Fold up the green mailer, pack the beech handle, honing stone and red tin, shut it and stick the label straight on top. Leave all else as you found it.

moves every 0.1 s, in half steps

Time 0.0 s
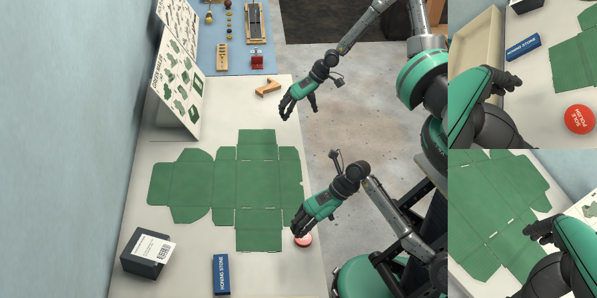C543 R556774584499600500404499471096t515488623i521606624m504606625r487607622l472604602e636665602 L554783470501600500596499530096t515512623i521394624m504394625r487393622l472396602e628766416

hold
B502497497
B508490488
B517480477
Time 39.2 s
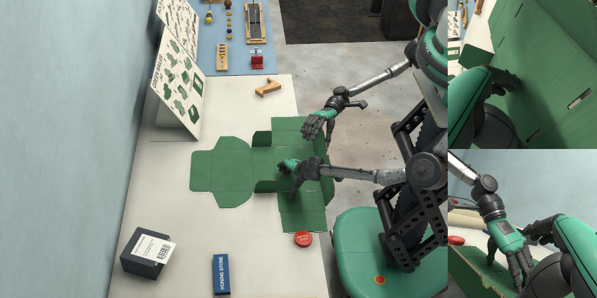C543 R571793566473565429439431460096t514487622i521606624m504606625r487607622l472604602e669751638 L546816538465594503499502400096t514515622i520393623m504394625r487393622l472396602e625737475

R416510496514512467500
R422522499510512472500t497507501 Lt506488504i505506502
R432530502506510477500t498507501
R451528502503508483500t498505501 Lt505488504
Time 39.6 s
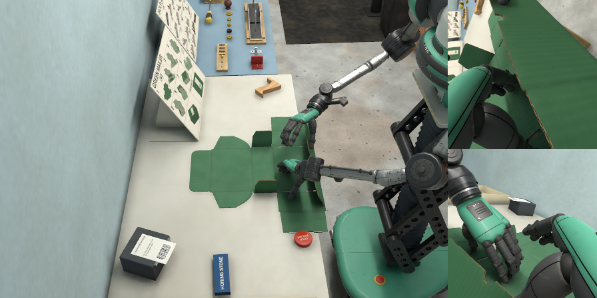C543 R556797566483575437423450461096t514491623i521606624m504606625r487607622l472604602e651748645 L546816538465594503499502400096t515514622i521392623m504394625r487393622l472396602e625738474

R478512500t498502500 Lt505488504i505507502
R509496499500502500500 Li505508502
R536484500498500504500 Lt505487504i505509503
R555480507497498507500 Li505512504
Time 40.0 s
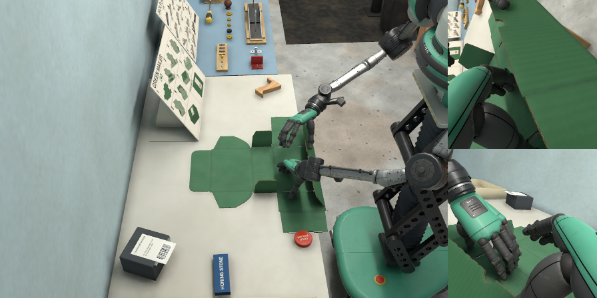C543 R557796566484576437421452463096t514491623i521606624m504606625r487607622l472604602e651747647 L546816538465594503499503400096t515514622i521392623m504394625r487393622l472396602e625738474

R564488527495494511500t499501500
R572498551493490512500t499501500 Li505514504
R581502578493486512500t500501500 Lt505486504i504515504
R572502580493484512500t501499500 Li504515504
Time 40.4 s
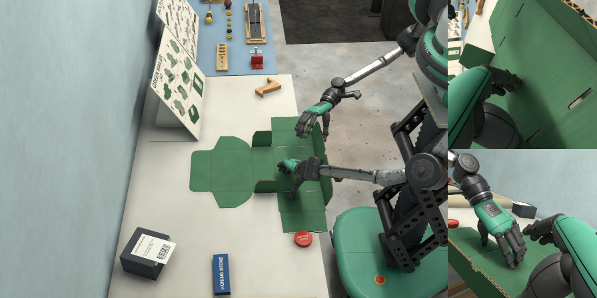C543 R573794576481572434427444460096t513493623i521606624m504606625r487607622l472604602e669746650 L546816539465594503499503400096t515514622i521393624m504394625r487393622l472396602e625738475

R541502547t501496500 Lt505485504i504516504
Rt501496500 Lt505484504
hold
Rt501499500 Lt505483504
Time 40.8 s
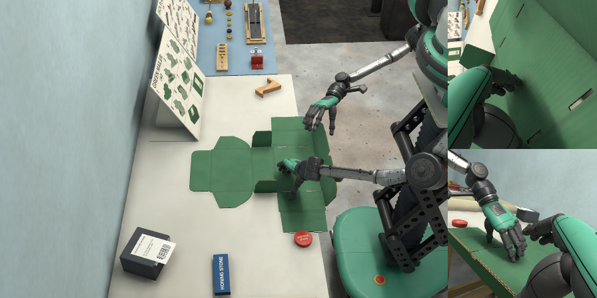C543 R578794582482570431431441458096t515488623i521606624m504606625r487607622l472604602e675745650 L546816539465594503499503400096t515515622i521394624m504394625r487393622l472396602e625738475

Lt505482505
Lt505481505
R494502502
Re494498506 Lt505481505
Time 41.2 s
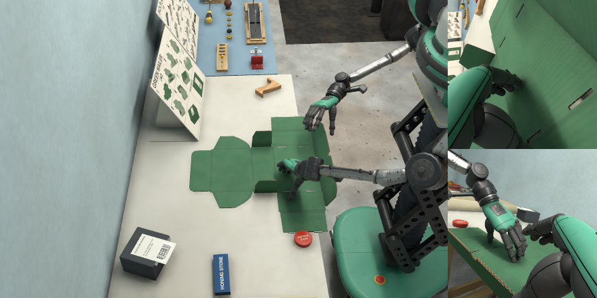C543 R578794582482570431431441458096t515488623i521606624m504606625r487607622l472604602e675745650 L546816539465594503499503400096t515514622i521394624m504394625r487393622l472396602e625738475

hold
R494502499 Lt506480505
hold
R496504501 Lt506480505
R495520522501500504500 Lt506479505
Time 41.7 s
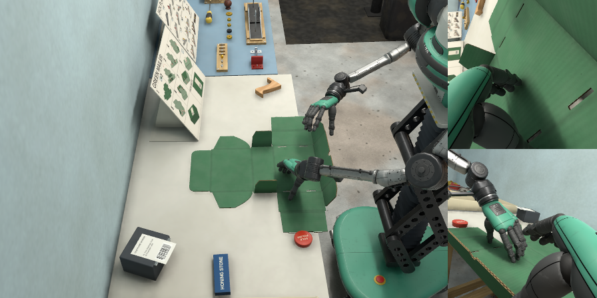C543 R578795582482570431431441458096t515488623i521606624m504606625r487607622l472604602e674745651 L546816539465594503499503400096t515514622i521393624m504394625r487393622l472396602e625738475

R494538549501500509500
R495542558501498512500
R491532552501498509500
R482516538501500504500 Lt506479504
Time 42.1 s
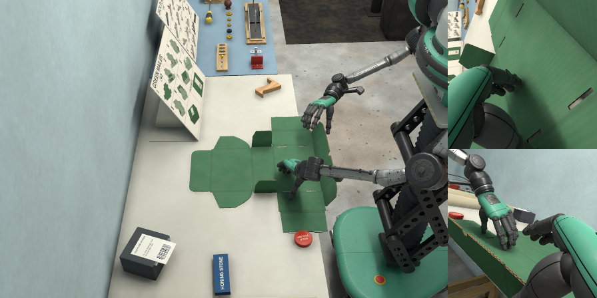C543 R577802593477569431436436457096t515488623i521606624m504606625r487607622l472604602e674747647 L546816539465594503499503400096t515513623i521393624m504394625r487393622l472396602e625738474

R470502527
R452490518
R438484508502498499500e452498510
R432480492506496494500e441494515 Lt506478505
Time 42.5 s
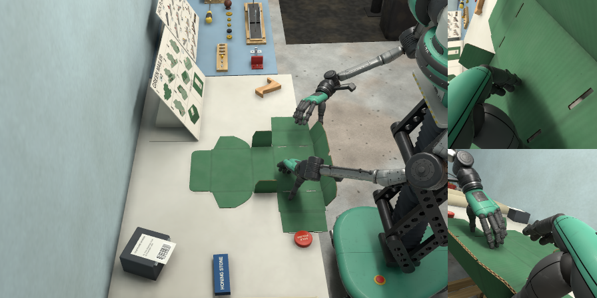C543 R569800597477569431437436457096t516488623i521606624m504606625r487607622l472604602e667747648 L546816539465594503499502400096t515514622i521393624m504394625r487393622l472396602e625737474

R430480474509494489500e434492517
R436484454512494482500e433488515
R446490440516498477500 Lt506478505
R461498434519506475500t500502501 Lt506477505
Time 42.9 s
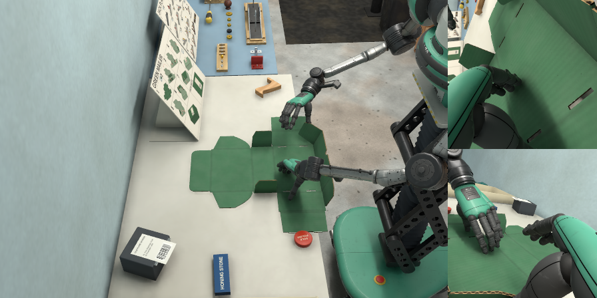C543 R557797589489577437431448449096t515486622i521606624m504606625r487607622l472604602e652745652 L546816539465594503499503400096t515513623i521393624m504394625r487393622l472396602e625738474

R476506432523514473500t500503501
R489512443524520475500
R496516457520522480500t501503501e467480515 Lt506477505
R498518465518522481500t502503501e488504489
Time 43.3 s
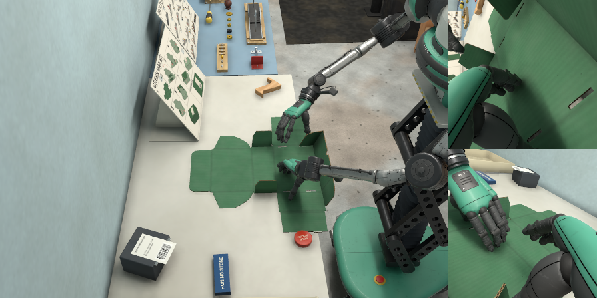C543 R555799578496587451418470452096t514487623i521606624m504606625r487607622l472604602e643740656 L546816539465594503499502400096t515513623i521393624m504394625r487393622l472396602e625738474

R505522468520524480500e509528463
R510526475520524480500 Lt506476505
R511528483518522481500
R508518494513516484500t502500500
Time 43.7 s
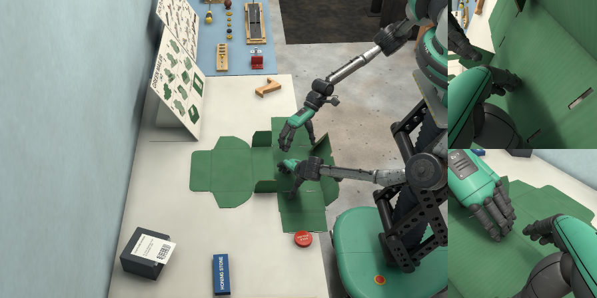C543 R557804573503593464408488462096t514489623i521606624m504606625r488607622l472604602e645745648 L546816538465594503499502400096t515513623i521393624m504394625r487393622l472396602e625738474

R502490513503508493500
R495460529494498502500
R496444534488490508500t501499499
R507438529484484508500t501498499 Lt506476505
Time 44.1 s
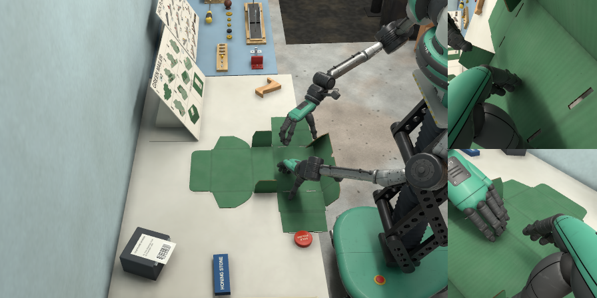C543 R558797577502592461408487463096t516490623i521606624m504606625r487607622l472604602e647743653 L546816538465594503499502400096t515513623i521393624m504394625r487393622l472396602e625738474

R532438522481476510500t501499499
R542448516482474509500t499499500
R526472507489484505500
hold
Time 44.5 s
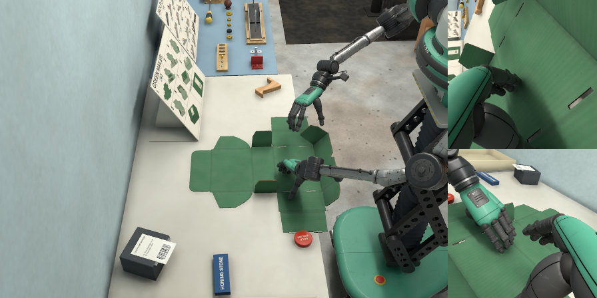C543 R565786580502588452416476452096t515488623i521606624m504606625r487607622l472604602e649734665 L546816538465594503499502400096t515513623i521393623m504394625r487393622l472396602e625738474

hold
hold
hold
hold
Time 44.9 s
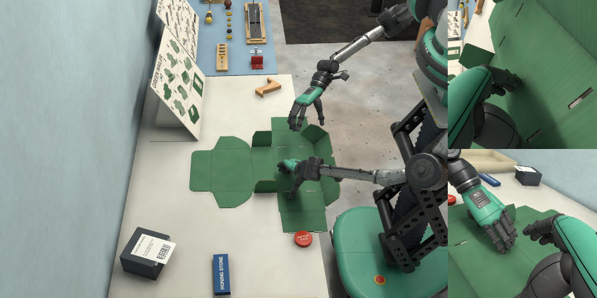C543 R565786580503587451416476451096t515488623i521606624m504606625r487607622l472604602e649734665 L546816538465594503499502400096t515513623i521393623m504394625r487393622l472396602e625738474

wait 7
Lt506477504
hold
hold
R491478501 L507486488e502488477
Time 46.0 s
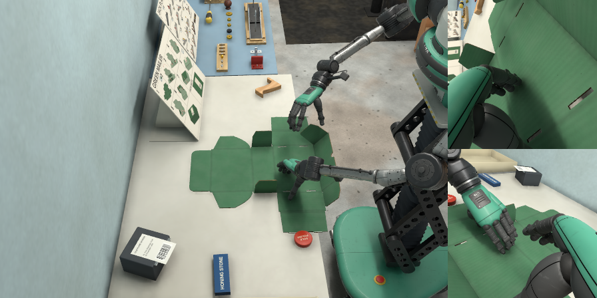C543 R565785580503587451416476452096t515488623i521606624m504606625r487607622l472604602e649734665 L546816538465594502499502400096t515510624i522394624m504394625r487393622l472396602e625738474

R488458501 L510442479i503516504
R486456500 L505416475t503494501i501506501
R487468499502498499500 L508416476t496515498i497491498
R484482501506490506500 L513434472507498496500t495519497i497487497
